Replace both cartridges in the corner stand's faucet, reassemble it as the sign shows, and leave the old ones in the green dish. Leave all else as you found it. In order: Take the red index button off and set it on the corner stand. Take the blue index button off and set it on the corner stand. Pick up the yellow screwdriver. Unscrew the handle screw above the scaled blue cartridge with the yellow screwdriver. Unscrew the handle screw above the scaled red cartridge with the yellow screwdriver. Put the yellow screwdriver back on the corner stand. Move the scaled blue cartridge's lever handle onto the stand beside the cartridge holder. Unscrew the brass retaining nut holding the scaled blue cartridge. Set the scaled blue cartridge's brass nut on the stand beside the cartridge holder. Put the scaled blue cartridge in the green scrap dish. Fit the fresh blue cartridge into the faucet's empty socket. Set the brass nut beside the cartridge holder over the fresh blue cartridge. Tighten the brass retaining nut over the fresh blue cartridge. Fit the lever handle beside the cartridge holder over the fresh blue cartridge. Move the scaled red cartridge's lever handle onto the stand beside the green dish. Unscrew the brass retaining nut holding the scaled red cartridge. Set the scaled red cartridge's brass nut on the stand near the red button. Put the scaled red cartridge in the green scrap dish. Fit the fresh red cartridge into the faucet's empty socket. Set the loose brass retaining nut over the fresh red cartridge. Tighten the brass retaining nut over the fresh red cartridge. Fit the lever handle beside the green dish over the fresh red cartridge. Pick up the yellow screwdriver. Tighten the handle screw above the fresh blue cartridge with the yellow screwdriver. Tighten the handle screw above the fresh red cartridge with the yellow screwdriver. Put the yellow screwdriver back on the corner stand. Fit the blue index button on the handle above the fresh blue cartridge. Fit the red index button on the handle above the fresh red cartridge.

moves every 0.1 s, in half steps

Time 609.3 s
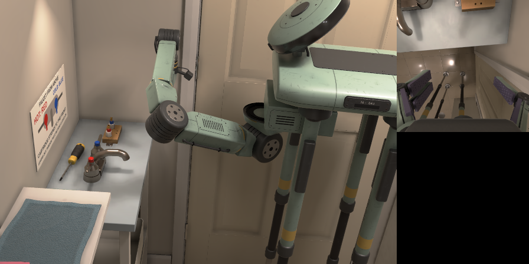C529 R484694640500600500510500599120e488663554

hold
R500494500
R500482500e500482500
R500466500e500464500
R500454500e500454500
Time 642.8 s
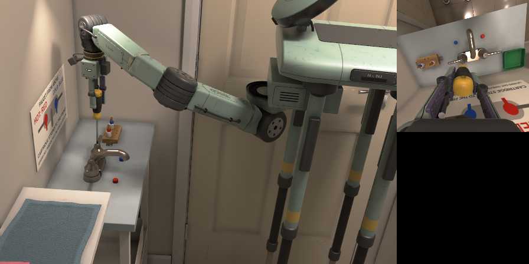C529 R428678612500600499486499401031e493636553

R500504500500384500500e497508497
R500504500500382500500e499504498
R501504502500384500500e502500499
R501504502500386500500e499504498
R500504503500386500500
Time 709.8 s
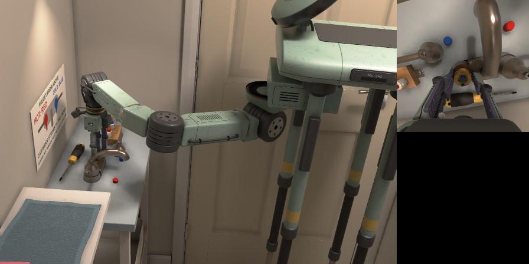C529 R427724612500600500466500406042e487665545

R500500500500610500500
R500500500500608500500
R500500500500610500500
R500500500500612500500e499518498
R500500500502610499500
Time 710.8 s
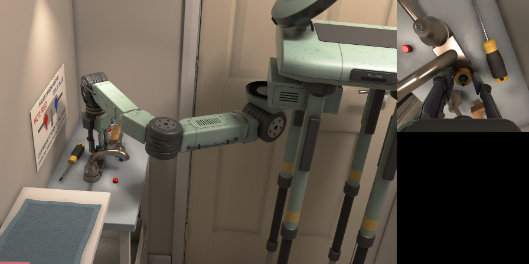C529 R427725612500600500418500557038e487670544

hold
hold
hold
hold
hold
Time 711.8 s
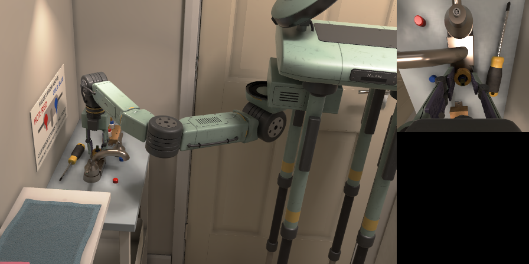C529 R427725612500600500400500498035e487669544

R502500499500388500500
R502500499500388500500
R502500499500388500500e500496500
R502500499500388500500
R503500500500386500500
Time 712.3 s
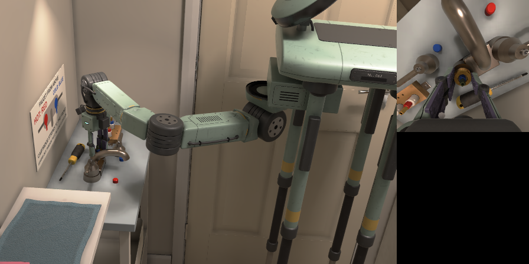C529 R427724612500600500452500412035e487667544

R503500500499388498500
R501500502499390498500
R500500500500388500500
R500500500500388500500
R500500500500390500500
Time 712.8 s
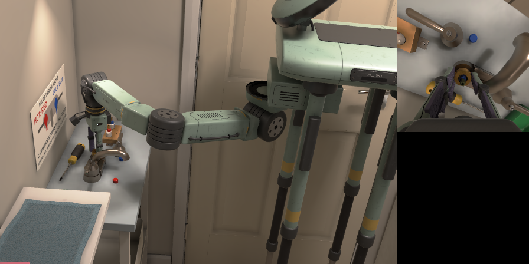C529 R427724612500600500552500414035e487663545

R500500500500392500500
R500500500500390500500e501490502
R500500500500390500500
R500500500500394500500
R500500500500412500500
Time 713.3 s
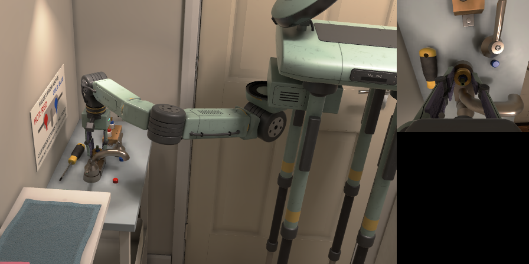C529 R427724612500600500600500499035e488659545

R500500500500438500510
R500500500500468500507
R500498500500490500500
hold
R500500500
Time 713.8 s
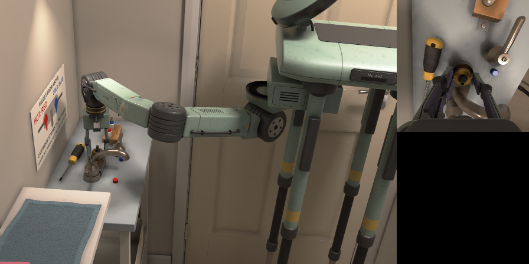C529 R427724612500600500598500520042e488658545

hold
R500500500500508500500
R500500500500546500500
R500500500500588500500
R500500500500606500500
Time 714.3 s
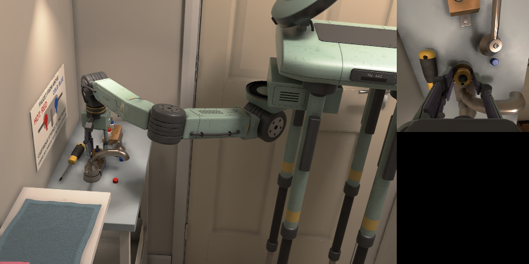C529 R427724612500600500597500475042e488659545

R500500500500608500500e496522498
R500500500500608500500
R500502500500610500500
R500500500500612500500
R500500500500612500500
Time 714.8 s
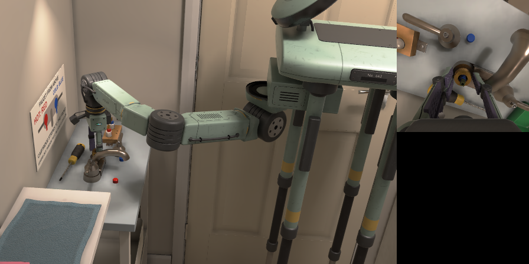C529 R427724612500600500527500404042e487664544

R500500500500608500500
R500500500500608500500
R500500500500610500500
R500500500500608500500
R500500500500610500500
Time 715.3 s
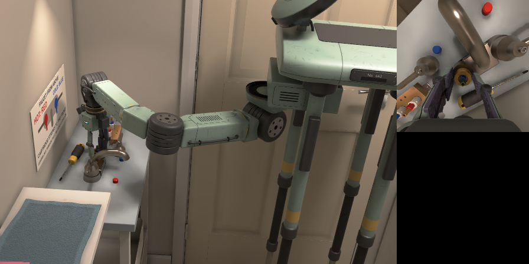C529 R427724612500600500431500428042e487666544

R500500500500610500500
R500500500500608500500
R500500500500612500500
R500500500500610500500
R500500500500608500500e500518497
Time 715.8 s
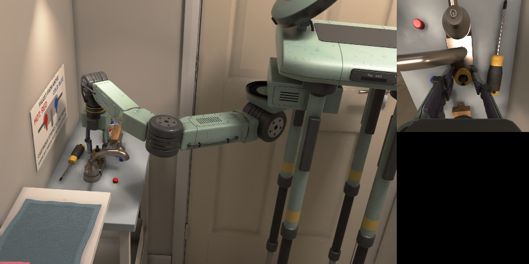C529 R427724612500600500403500524042e487668544

R500500500500586500500
R500502500500560500489
R500500500500534500500
hold
hold
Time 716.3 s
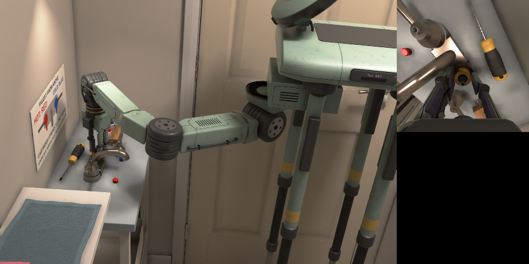C529 R427724612500600500419500559035e487671544

hold
hold
hold
hold
R502500499500454500500
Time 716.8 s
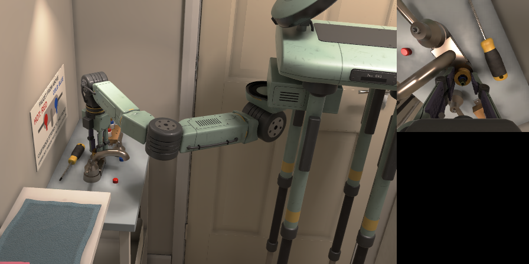C529 R427724612500600500417500556035e487671544

R502500499500406500500
R502500499500388500500
R502500499500388500500
R502500499500388500500
R502498499500386500500
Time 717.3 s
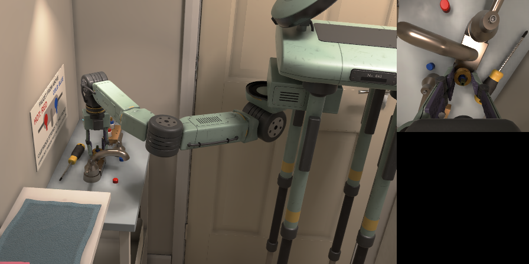C529 R427724612500600500409500458035e487668544

R502498499500390500500
R502498499500388500500
R503498500500388500500
R501498502500388500500
R500498500500388500500
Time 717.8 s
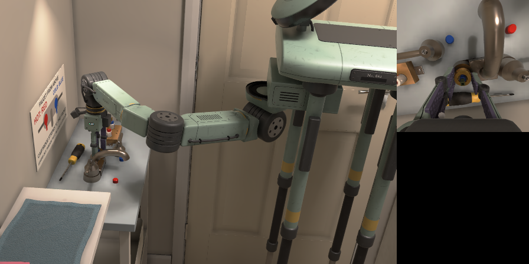C529 R427724612500600500492500400035e487665544

R500498500500390500500e502496499
R500498500500390500500
R500498500500390500500
R500498500500392500500
R500498500500392500500
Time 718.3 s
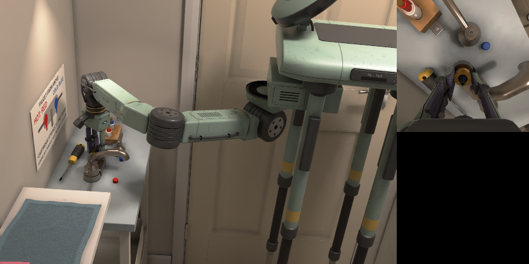C529 R427724612500600500582500443035e487662545

R500498500500390500500
R500498500500392500500
R500498500500414500500
R500498500500438500500
R500494500500466500500
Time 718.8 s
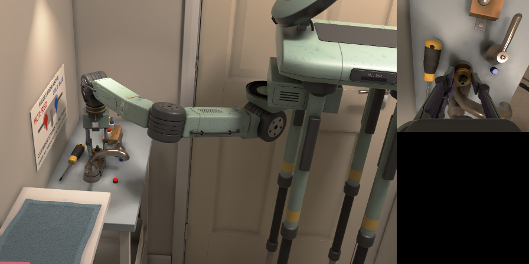C529 R427724612500600500598500518035e488658545

R500492500
hold
hold
R500498500
hold
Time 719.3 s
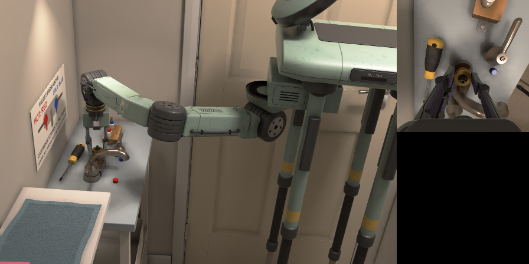C529 R427723612500600500598500520035e488657545

hold
hold
R500472500
R500448503500506500500
R499454511500538500500
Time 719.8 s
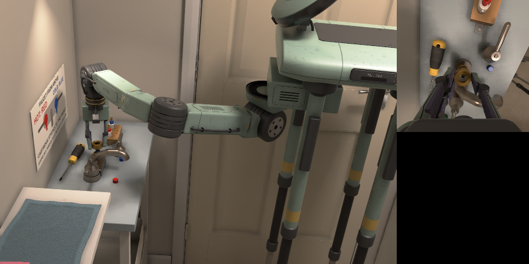C529 R427716613500600500599500515035e489655546

R501480520500576500500
R499494527500596500500
R498498528500600500500e483524517
R498500528500604500500
R501500528500608500500
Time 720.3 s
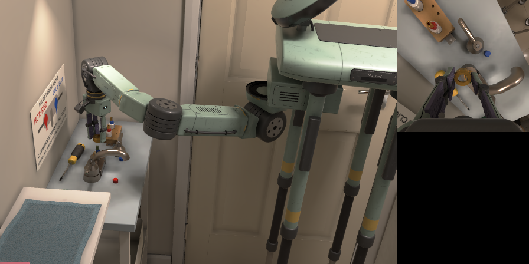C529 R427714620500600500571500429035e485658550

R499500530500606500500
R499500530500606500500
R499502527500604500500
R499502527501606502500
R500504524501606502500
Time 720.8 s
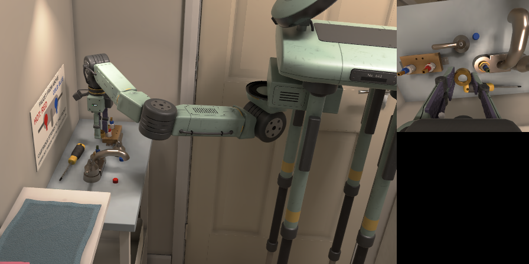C529 R427714628500600500479500402035e481662556

R500510521500600500500
R498532520500574500500
R499556517500540500500
R501562510500516500500
R501558504
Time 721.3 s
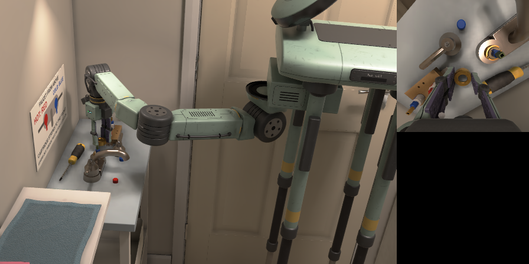C529 R427726632500600500436500423035e479668558

R500542500
R500526497
R500510500
hold
hold
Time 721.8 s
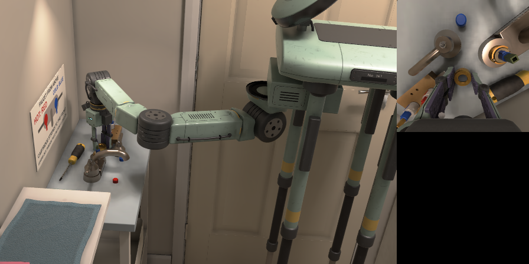C529 R427731632500600500436500423035e479671558

hold
R500502500500502500510
hold
R500502500500500500500
hold
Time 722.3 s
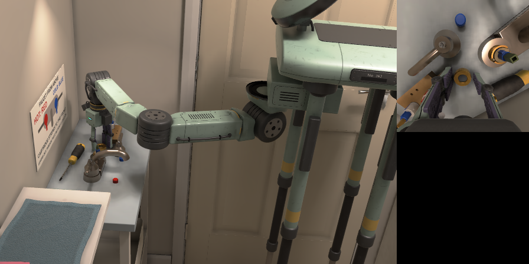C529 R427731632500600500436500423045e479671558

hold
hold
hold
hold
R500462500
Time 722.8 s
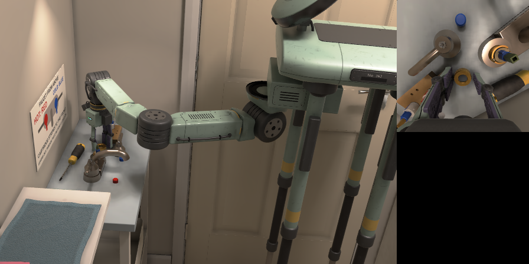C529 R427731632500600500436500423045e479671558

R499424498500502500481
R501416492500512500500e504468499
R501434486500526500500
R500458482500558500500
R500480479500588500500
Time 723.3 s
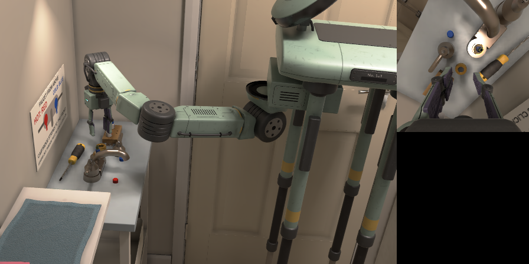C529 R427713629500600500415500448044e480664557

R500494476500602500500
R500498476499604498500
R501500473500604500500
R501500473500602500500
R501500470500604500500
